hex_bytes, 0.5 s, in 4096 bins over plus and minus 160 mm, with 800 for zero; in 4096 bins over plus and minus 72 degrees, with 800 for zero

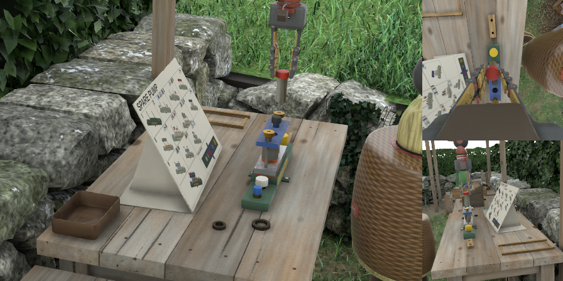R 221 531 1843, 0 100 2, 97 0 -26, 34. Base. Camera 804, 2 38 93, 100 -5 0

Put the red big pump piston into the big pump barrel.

2828407DD800800800FFF800800800
